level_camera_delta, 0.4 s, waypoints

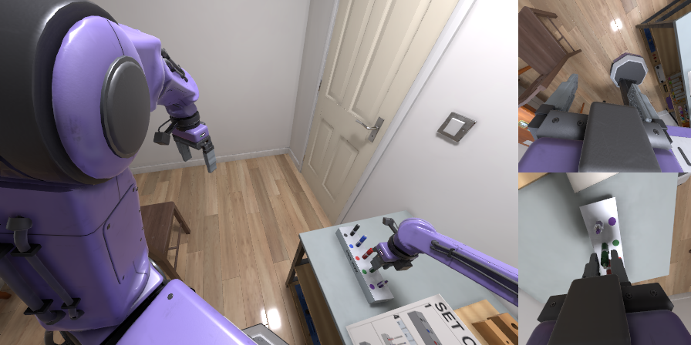R 417 638 223, 0 100 0, -100 0 -7, 24. L -185 335 412, 0 100 0, 86 0 -51, 94. Base. Camera 757, 0 68 73, 100 0 0

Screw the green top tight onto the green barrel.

R500500500500492500500 L500500500 B500500500
